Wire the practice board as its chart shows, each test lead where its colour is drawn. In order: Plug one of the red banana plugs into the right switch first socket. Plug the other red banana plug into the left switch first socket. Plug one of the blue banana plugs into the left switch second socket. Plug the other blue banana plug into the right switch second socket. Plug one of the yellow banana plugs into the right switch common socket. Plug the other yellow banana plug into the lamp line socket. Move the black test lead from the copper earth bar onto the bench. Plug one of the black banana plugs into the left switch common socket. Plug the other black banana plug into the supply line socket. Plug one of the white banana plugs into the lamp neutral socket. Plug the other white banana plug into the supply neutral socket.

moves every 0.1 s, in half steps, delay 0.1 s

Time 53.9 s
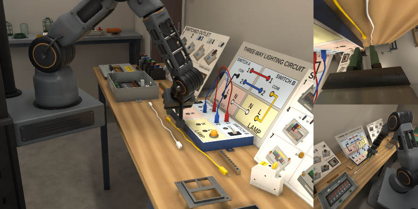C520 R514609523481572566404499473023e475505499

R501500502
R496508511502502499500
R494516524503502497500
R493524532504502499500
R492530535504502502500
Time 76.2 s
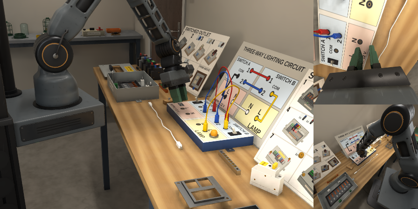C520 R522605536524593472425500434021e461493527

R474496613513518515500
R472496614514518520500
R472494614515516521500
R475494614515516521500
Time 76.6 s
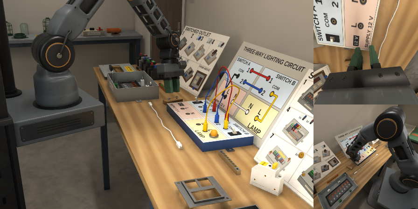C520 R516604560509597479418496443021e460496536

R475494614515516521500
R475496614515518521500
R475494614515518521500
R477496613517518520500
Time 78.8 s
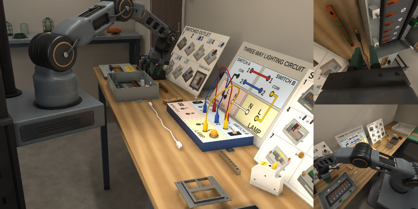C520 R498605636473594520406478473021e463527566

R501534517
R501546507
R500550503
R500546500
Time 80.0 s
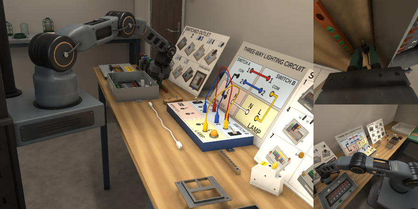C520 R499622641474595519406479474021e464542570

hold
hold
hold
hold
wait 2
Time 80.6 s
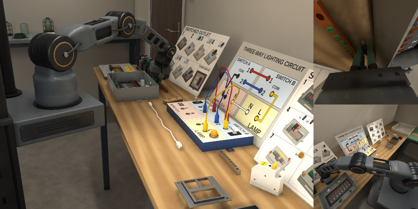C520 R499622641474595519406479474011e464542570

hold
R502486496500498500500
R504468489
R509450480502496499500
R513438469503492500500
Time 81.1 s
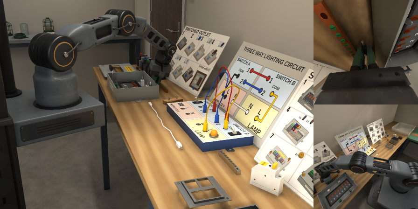C520 R499619640474595519406479473011e464539570

R518426459503490500500
R520416449503488500500
R522412445503488500500
R524412444504488502500
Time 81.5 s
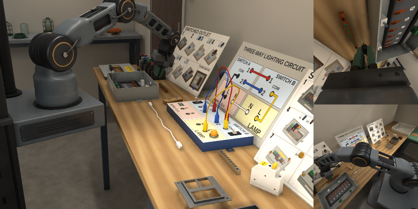C520 R502607633473594520407480468011e465525564

R522412448506490501500
R520408449506492501500
R517406455507494502500
R515404462510496502500
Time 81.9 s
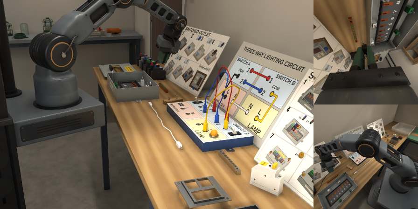C520 R507585620471593521410482459011e464512555

R507400474513500503500
R500394487515504503500
R494394502517508504500
R490396513518512506500
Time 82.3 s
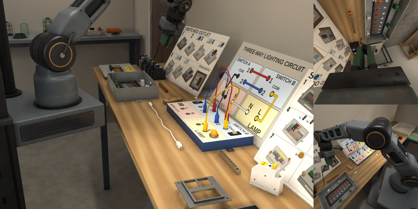C520 R509564614470591530411484457011e461503546

R488394520519512505500
R489394522519508505500
R493394519518508503500
R493394514518508503500
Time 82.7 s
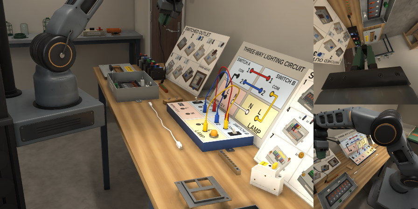C520 R507544617470586542408487462011e457497542

R491392505521506503500
R491394495521504503500
R485402479520504502500
R477412459517500502500
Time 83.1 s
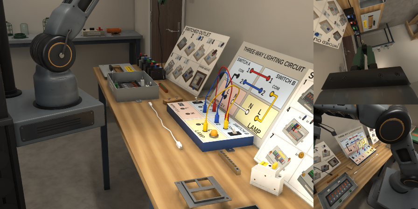C520 R505519619470577557407490465011e454494539

R462438435513494500500
R455466418507490499500
R450488409504488499500
R448500406502486499500
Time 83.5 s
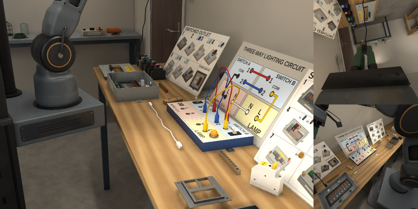C520 R497505606469571563408493461011e445485528

R448506406500486497500
R446508407500486497500
R448516408497486497500
R450532411496488495500
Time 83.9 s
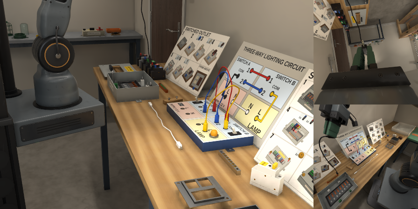C520 R488505589465570562411496454011e430479517

R463558427493496495500
R476582442489502493500
R490596451488506492500
R502596452488508492500
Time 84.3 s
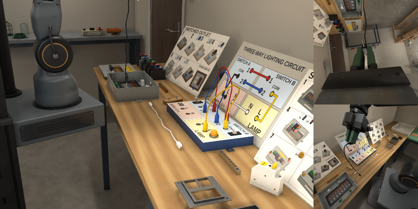C520 R478517571465574557413497450011e418478510

R510584440491508492500
R517570426492510494500
R519556414495510497500
R523546408495508497500
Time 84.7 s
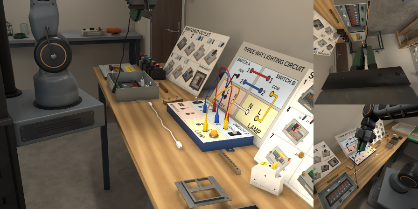C520 R479533560472579554411499455011e414478509

R526542406495506497500
R526540406495506497500
R526542406495504497500
R524542407495504497500
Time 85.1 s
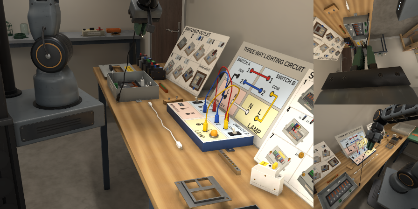C520 R484543541477581553408500460011e416478509

R526546409493504498500
R527552410493504498500
R525556414492504496500
R524560416491504495500
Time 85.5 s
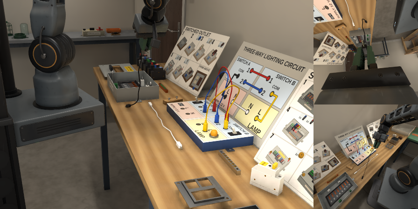C520 R489553521480584551407500463011e425478508

R523564418489504496500
R523570421489504496500
R523576427487504497500
R519580429486504496500
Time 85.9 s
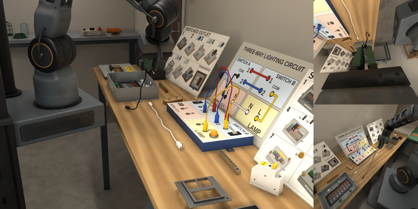C520 R495568502484587546406500466011e435480503

R519584432485502494500
R520588437485502494500
R518590441486504496500
R517594445486504496500
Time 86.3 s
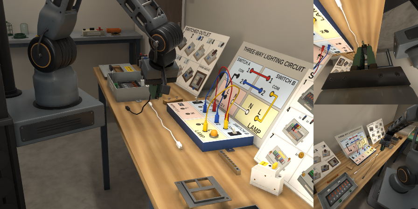C520 R499586487487592537405500468011e447485496

R515596449485502494500
R516596453485504494500
R514590460489504496500
R510580465490502498500
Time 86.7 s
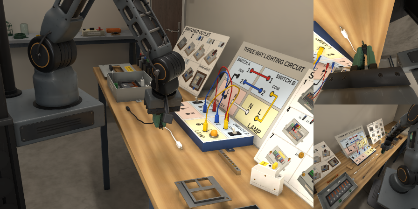C520 R502605476491595529404500470011e458493487

R508564475
R505546488496500498500
R503528495
R502516499
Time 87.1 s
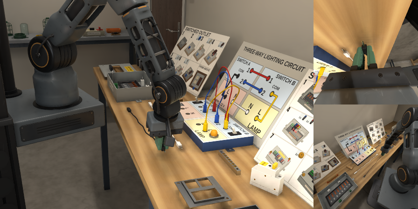C520 R503619471492597525404500471011e466502482

hold
R500502500
hold
hold
R500500500500500500512
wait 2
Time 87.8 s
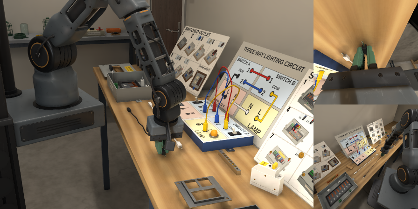C520 R503622471493597524404500471011e467503481

hold
hold
hold
R498492501500496500500
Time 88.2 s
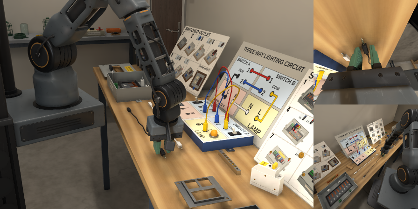C520 R503622471493597524404500471023e467503481

R497480503503486500500
R494474505505474503500
R492476506507462502500
R491484508508452504500
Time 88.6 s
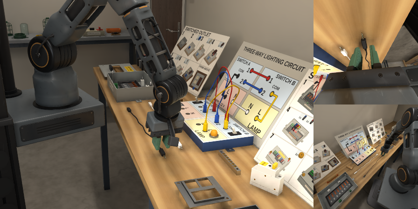C520 R502618471488596525409500459023e466501482

R488488507509444505500
R488490507509440508500
R488492507509440508500
R488494507508440509500
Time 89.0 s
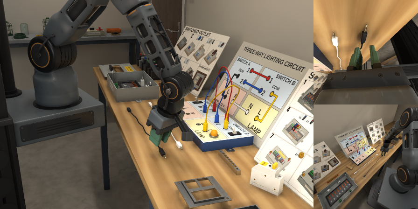C520 R500615473474594523434500425023e467501484

R488492505506440511500
R491492505505442509500
R491492505503442510500
R491492505502440512500
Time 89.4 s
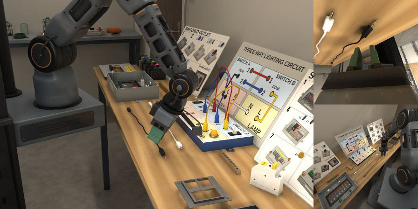C520 R498613474459590512472500404023e470502487

R494492505502440512500
R494492505500440513500
R495492504500442513500
R495492504497442513500
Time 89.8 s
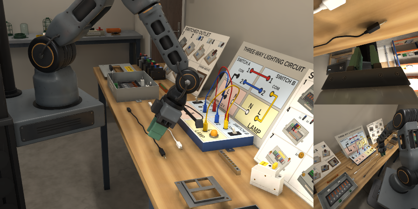C520 R497612475451587495510500401023e472502493

R497494503496440511500
R498494504493440511500
R501494504493442511500
R502494506493442511500
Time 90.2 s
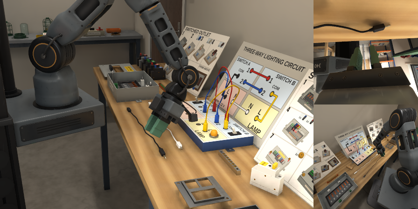C520 R496611476451582470552500414023e472502499

R502494506492442509500
R502494506491440508500
R505494506489440506500
R506492508488442505500
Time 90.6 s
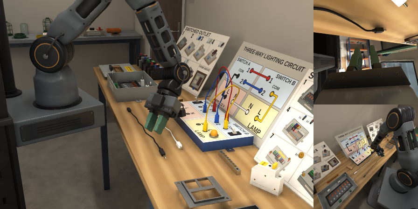C520 R497609477464576446583500445023e471500507

R508492509490442503500
R509492511491440502500
R509494511490440500500
R510496510490444500500
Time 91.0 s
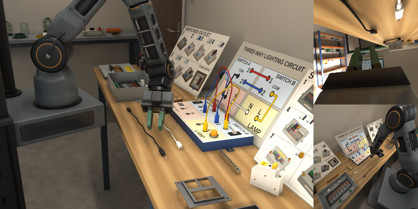C520 R499608479493570428600500491023e468497512

R509500508492450499500
R507504505493460498500
R506508501496472498500
R504508499497484500500
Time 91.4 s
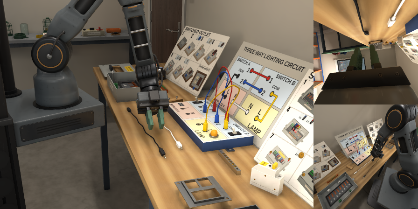C520 R500608481518565426597500524023e466495515

R502506499
R500502500500498500500
hold
hold
